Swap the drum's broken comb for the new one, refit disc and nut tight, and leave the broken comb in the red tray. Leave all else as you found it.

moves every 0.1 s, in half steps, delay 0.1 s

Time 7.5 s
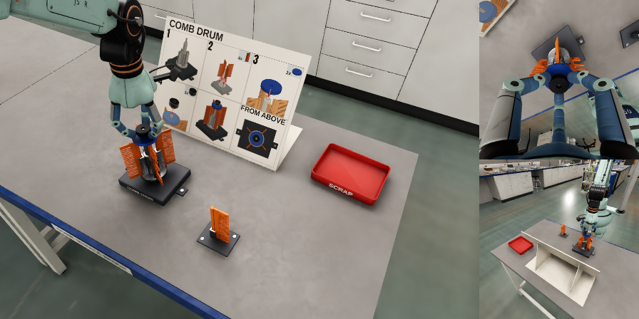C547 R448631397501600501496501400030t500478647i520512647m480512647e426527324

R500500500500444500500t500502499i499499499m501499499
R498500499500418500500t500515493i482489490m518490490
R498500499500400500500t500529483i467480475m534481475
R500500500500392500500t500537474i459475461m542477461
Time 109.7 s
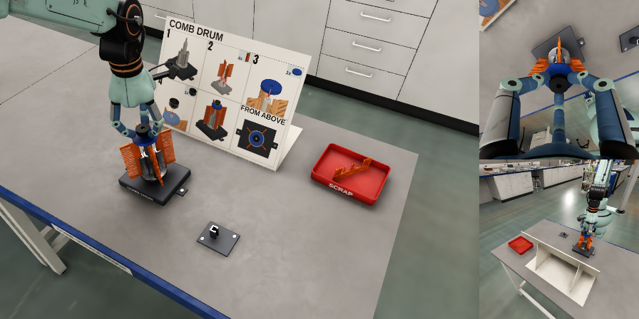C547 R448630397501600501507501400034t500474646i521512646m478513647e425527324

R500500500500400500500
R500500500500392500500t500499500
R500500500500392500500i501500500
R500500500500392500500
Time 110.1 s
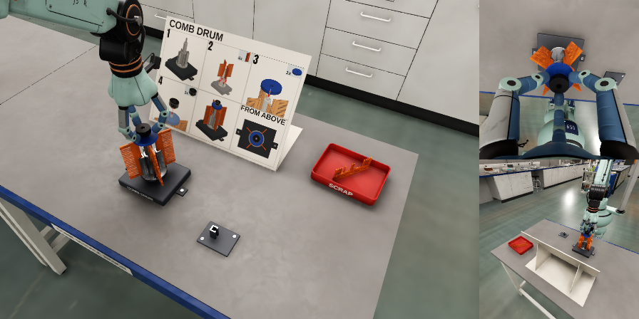C547 R448630397501600501569500428036t500474646i522513646m477513647e425527324

R500502500500390500500
R500502500500390500500
R500500500500392500500
R500500500500392500500
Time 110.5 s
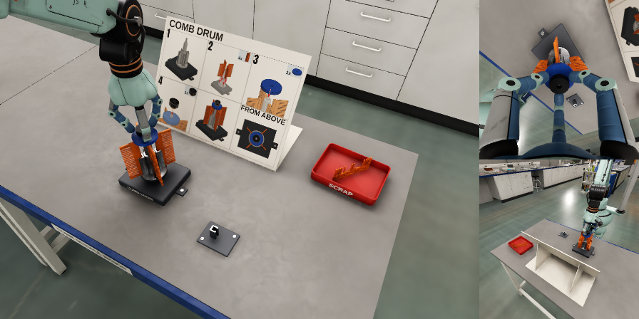C547 R448630397501600501599499511037t500473646i523513646m477513647e425527323

R500500500500392500500
R500500500498390499500
R500500500498390499500
R500500500499392502500
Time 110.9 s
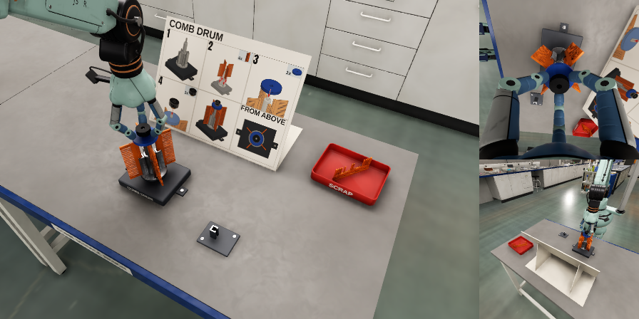C547 R448630397501600501560499580037t500473646i523513646m477513647e425527324

R500500500499392502500
R500500500500392500500
R500500500500392500500
R500500500500392500500
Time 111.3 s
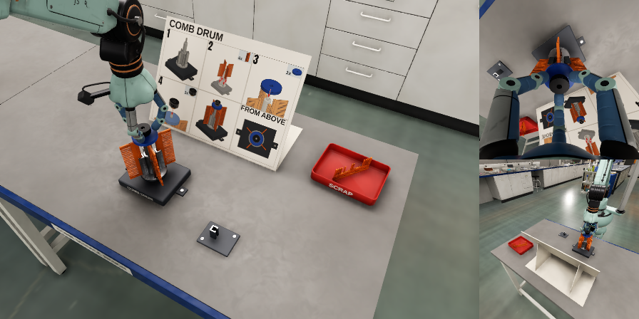C547 R448630397501600501483499599037t500473646i523513646m477513647e425527324

R500500500500392500500
R500500500500394500500
R500500500500392500500
R500500500500390500500
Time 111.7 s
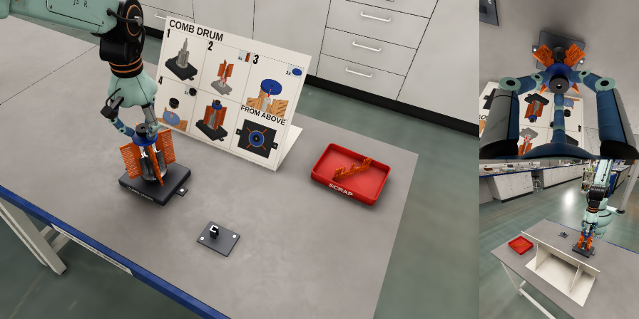C547 R448630397500600501423500564037t500473646i523513646m477513647e425527324

R500500500500390500500
R500500500500392500500
R500500500500392500500
R500500500500390500500
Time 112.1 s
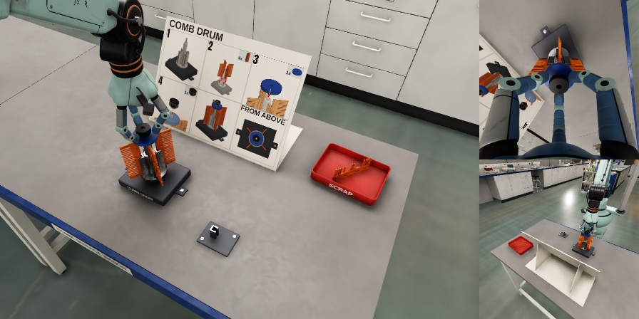C547 R448630397500600501403500477037t500473646i523513646m477513647e426527324

R500502500500394500500
R500500500500408500500
R500500500500430500500
R500500500500460500500
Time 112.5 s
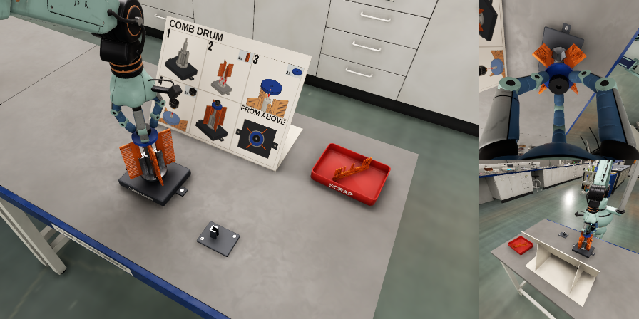C547 R448631397500600500437500422037t500473646i523513646m477513647e426527324

hold
hold
hold
R500500500500502500500t500509500i496498500m504498500
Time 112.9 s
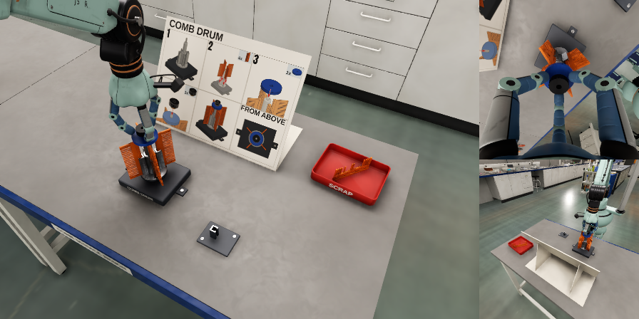C547 R448631397500600500452500412037t500473646i523513646m477513647e426527324

R500498500500504500500
R500498500500506500500t500504500m504498500
R500500500500510500500t500498500i496498500m504497500
R500500500500532500500i499499500m504498500
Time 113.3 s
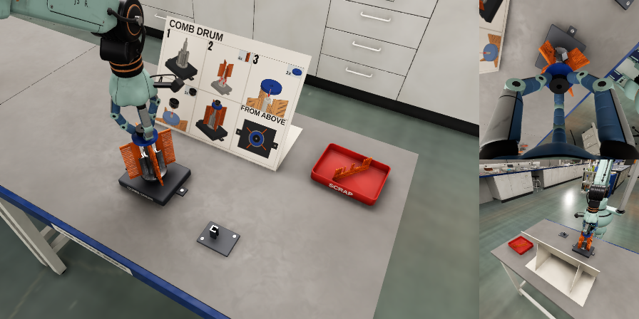C547 R448630397500600500448500415029t500478647i520511647m481511647e426527324

R500500500500556500500t500506498i494497498m506497497
R500500500501580498500t500512496i489494494m511493494
R502500501501600498500t500515494i485492492m514490491
R502500501500606500500t500512496i488493494m512490493
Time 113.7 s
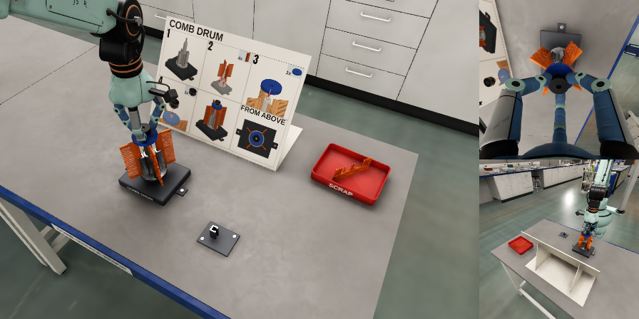C547 R448630397501600501415501448025t500479646i518510646m483512646e425527324

R500500500500608500500t500512495i487492493m513489492
R500500500500612500500t500513495i486492493m514488492
R500500500500610500500
R500498500500608500500m513488492
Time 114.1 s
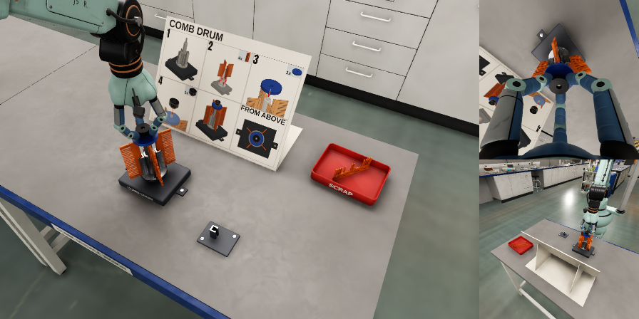C547 R448631397501600501407501536025t500480646i518510646m484513646e425527324

R500498500500608500500
R500500500500608500500
R500500500502610501500
R500498500502612501500
